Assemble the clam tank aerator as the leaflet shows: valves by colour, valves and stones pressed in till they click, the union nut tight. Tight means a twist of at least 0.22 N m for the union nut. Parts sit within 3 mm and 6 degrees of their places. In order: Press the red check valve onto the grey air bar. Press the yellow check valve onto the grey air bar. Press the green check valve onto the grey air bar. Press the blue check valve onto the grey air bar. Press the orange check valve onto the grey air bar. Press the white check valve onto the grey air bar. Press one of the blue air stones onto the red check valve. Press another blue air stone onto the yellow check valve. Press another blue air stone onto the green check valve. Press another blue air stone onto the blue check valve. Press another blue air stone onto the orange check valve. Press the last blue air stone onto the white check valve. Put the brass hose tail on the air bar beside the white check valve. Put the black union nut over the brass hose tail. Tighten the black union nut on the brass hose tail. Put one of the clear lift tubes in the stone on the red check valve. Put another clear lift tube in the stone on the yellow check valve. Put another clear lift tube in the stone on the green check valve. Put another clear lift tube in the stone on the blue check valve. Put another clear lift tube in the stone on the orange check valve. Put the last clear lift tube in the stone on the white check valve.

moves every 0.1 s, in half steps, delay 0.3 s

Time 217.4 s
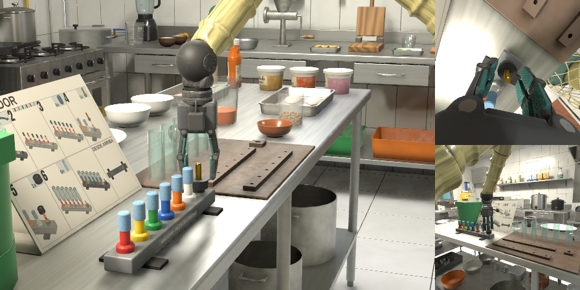C513 R488602625500600500600500506047e560471687

R500500500498394499500
R501500498498396499500
R502506497500408500500e491540535
R499516497499448502500
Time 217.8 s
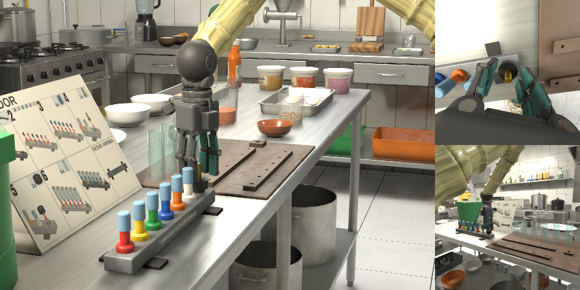C513 R488602625500600500564500577047e557481700

R500526500
R500520500
R501512498500500500500
hold
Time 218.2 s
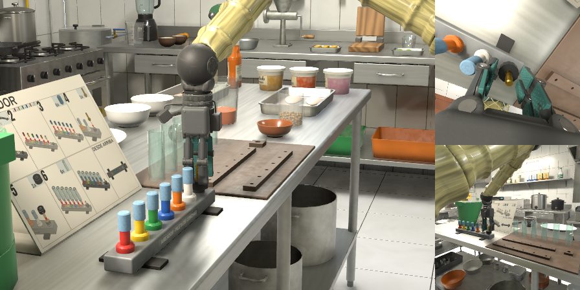C513 R488605624500600500515500599047e555489706

hold
R500500500500500500488
hold
hold
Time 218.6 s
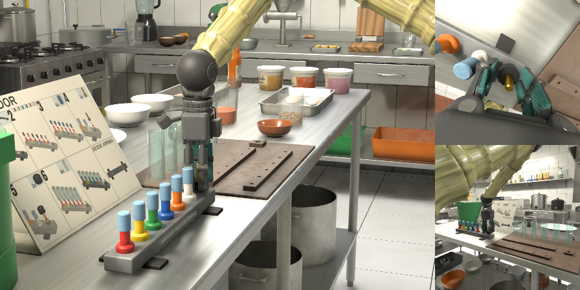C513 R488607625500600500515500599047e554490706

hold
hold
R499500497500500500494
R499500497500506500500
R499500497500520500500
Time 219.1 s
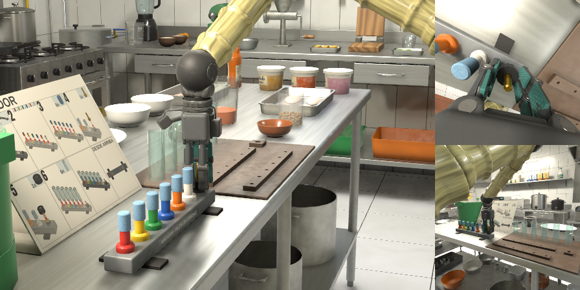C513 R488607625500600500515500599039e554490706

R501500496500540500500
R501500496500572500500
R501500496500598500500e506466466
R499500497502606501500
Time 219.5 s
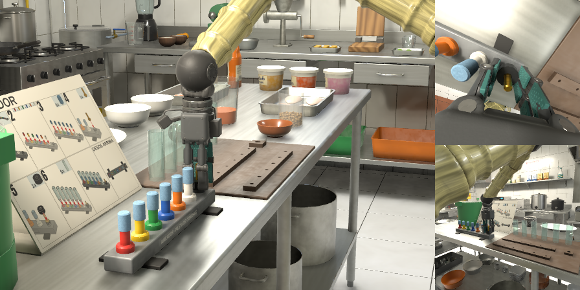C513 R488607625500600500522500598039e554489705

R501500498502608501500
R501500498503610499500e508456445
R501500498503610499500
R501500498503608499500
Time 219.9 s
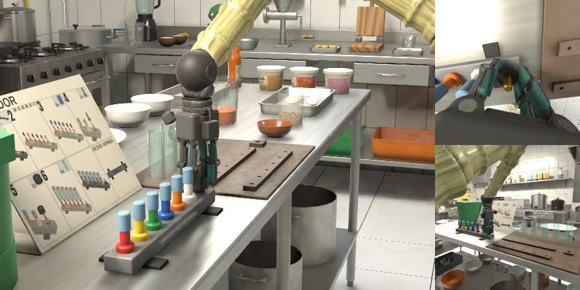C513 R488607625500600500577500563039e556482698

R501500498503608499500e510460432
R502500497503608499500
R501500498500608500500
R501500498500608500500
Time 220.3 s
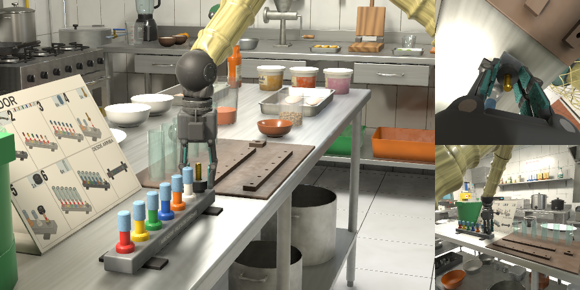C513 R488607625500600500599500485039e558472685

R501500498503608499500
R502500497503608499500e512476417
R502500497503608499500
R501500498503608499500
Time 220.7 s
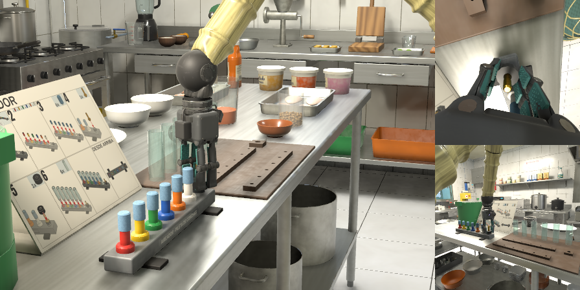C513 R488607625499600499555500417039e560464670

R502500497503608499500
R502498497503606499500
R502498497503606499500
R502498497503608499500
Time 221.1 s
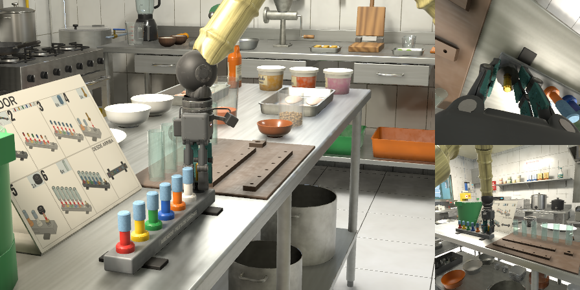C513 R488607625500600499475499403039e563460652

R502498497501608498500e511506416
R499498497501608498500
R499498497502604497500
R499498497502598497500e510514439
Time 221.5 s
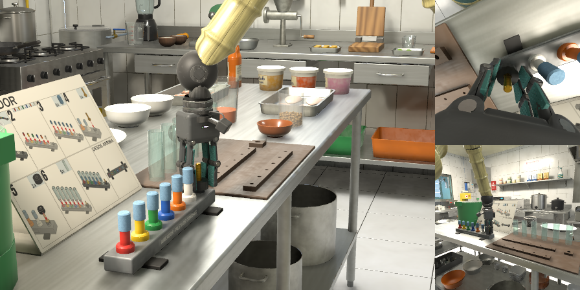C513 R488608625499600499412499453039e566458633

R499498497501588498500e506508470
R499498497500574500500e501502491
R499498497500560500500e499498502
R499498497500548500505e499498504
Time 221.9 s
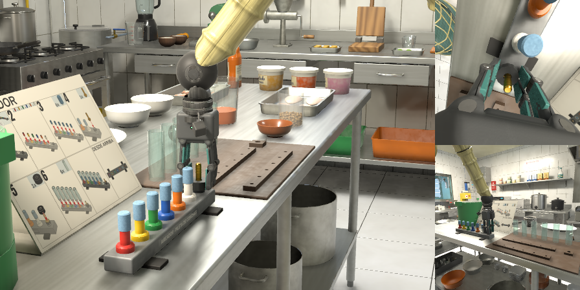C513 R488608625500600500405500530039e569461618

R499498497500534500504
R501498498500518500500
hold
R503498499
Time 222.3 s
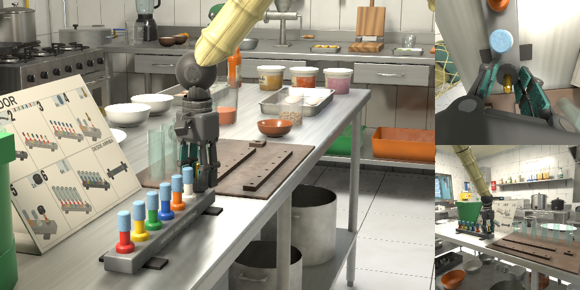C513 R488608625500600500428500570040e569461617

hold
hold
hold
R503498499500500500510
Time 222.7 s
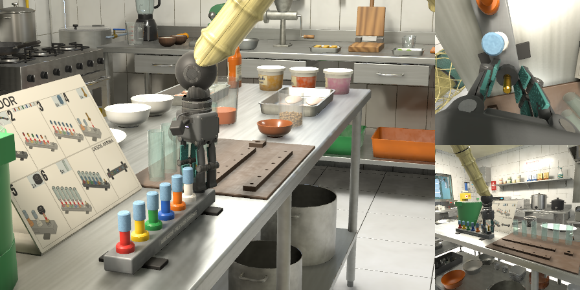C513 R488608624500600500434500576040e569461615

R503498499500500500507
hold
R500498500
hold
hold
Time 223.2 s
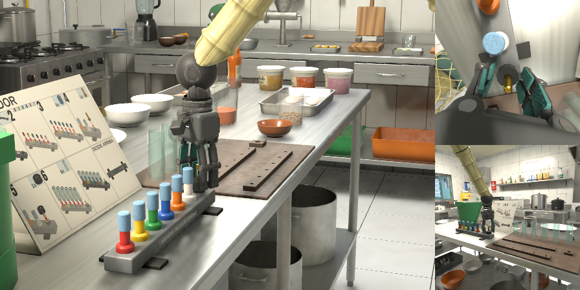C513 R488607624500600500435500576050e569461615

R500498500
R500494500
R500488500500494500500
R500474500500480500500
R500462500500470500500
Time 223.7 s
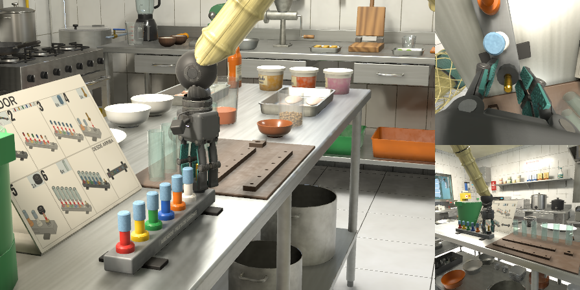C513 R488607624500600500435500576047e569461615

R502452501500464500500
R501456498500454500500
R501474498498428499500e503478564
R500494500498404499500e488486586
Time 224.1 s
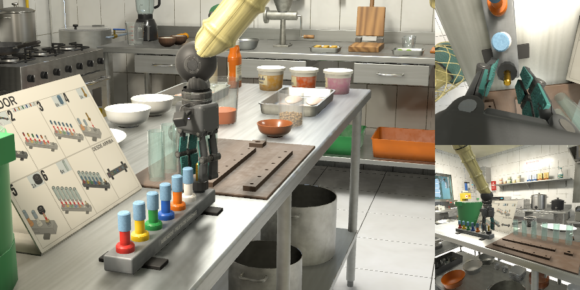C513 R488602625500600500425500566047e572458618

R499502502500396500500
R500500500500396500500e485500587
R501498498498394499500
R500498500498394499500
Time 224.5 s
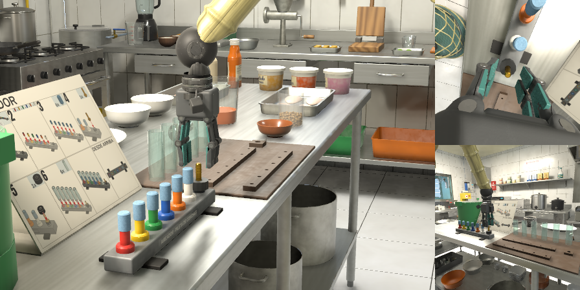C513 R488596624500600500402500518047e573453631

R500502500500396500500
R501502498500396500500e485516584
R502500497498396499500
R500500500498396499500
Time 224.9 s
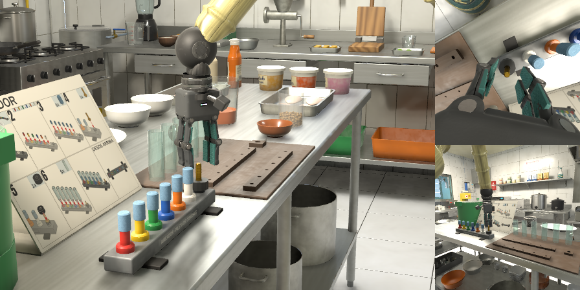C513 R488596625500600500420500441047e570453650

R499500502498394499500
R501492498500408500507
R500472500500448500500e505508549
R497452508500478500500e516494537
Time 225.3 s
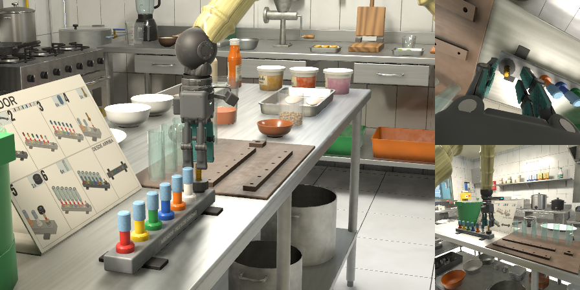C513 R488596625500600500488500401047e567458668

R488440521500478500500
R478442536498470499500
R468456551498466499500
R463472562500464500500
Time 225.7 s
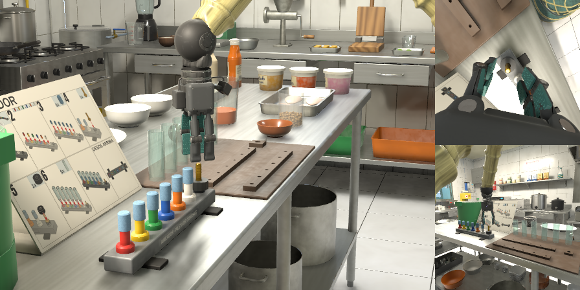C513 R488590625500600501533501406054e567460679

R461482565500464500500
R461490565500464500500e494536559
R460496567500464500500e491540557
R459500569500464500500e491538549
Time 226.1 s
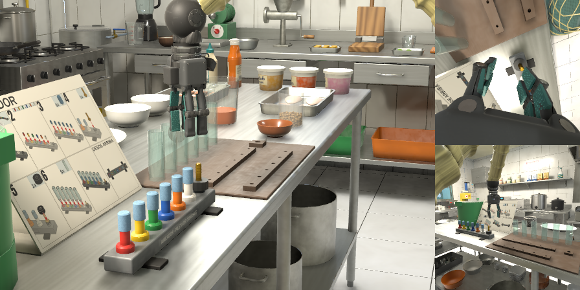C513 R481580636500600500556500417054e570462692

R458502566500464500500e491536542
R461504565502464501500e491538539
R460504567502464501500
R463510562500466500500
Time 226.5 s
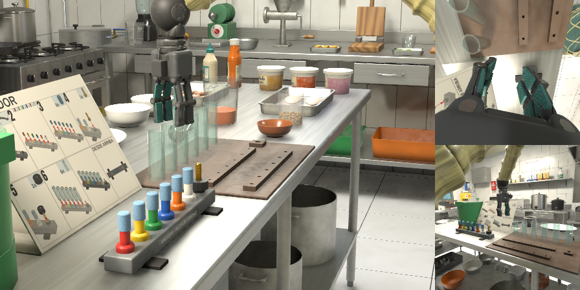C513 R472578652500600500577500436054e568470704

R472514546499474502500
R484516528502482501500
R492506512502492501500
hold
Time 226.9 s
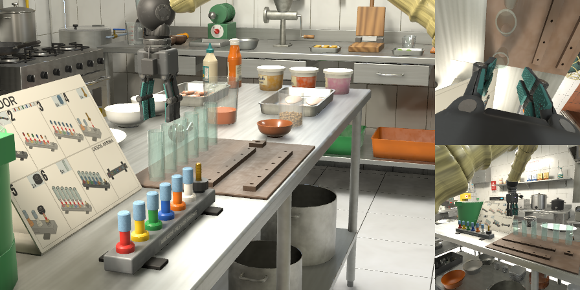C513 R464580666501600500592499460054e566479712

hold
hold
R502520497
R502540497
